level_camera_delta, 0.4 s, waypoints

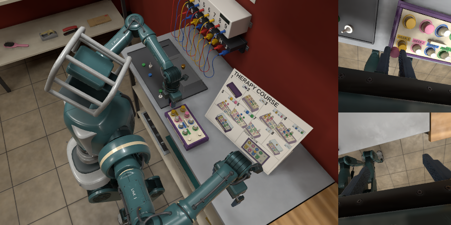R 193 889 286, 0 100 0, 45 0 -89, 110. L 12 1033 757, -1 100 0, 48 0 -88, 19. Base. Camera 1937, 0 83 56, 100 0 0

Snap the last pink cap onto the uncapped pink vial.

R500500500500500500500 L525514449500501499490 B500500500
